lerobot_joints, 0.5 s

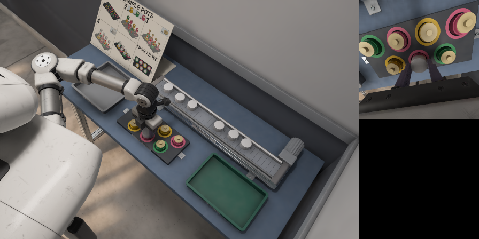R joints -47 95 83 135 81 92 109, 557 -120 53, 0 1 -100, -29 -96 -1, 40. Torso joints 625. Base. Camera 39 -418 1004, 54 18 -82, 42 -91 8
{"j1.pos": -46.9, "j2.pos": 95.4, "j3.pos": 82.8, "j4.pos": 134.5, "j5.pos": 81.1, "j6.pos": 91.6, "j7.pos": 108.6, "grip.pos": 36, "t1.pos": 624.6, "forward.pos": 0.0, "left.pos": 0.0, "turn_left.pos": 0.0}

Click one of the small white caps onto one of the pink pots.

{"j1.pos": -46.8, "j2.pos": 95.6, "j3.pos": 82.5, "j4.pos": 134.4, "j5.pos": 80.7, "j6.pos": 91.8, "j7.pos": 108.7, "grip.pos": 27, "t1.pos": 625.0, "forward.pos": -0.1, "left.pos": 0.0, "turn_left.pos": 0.0}
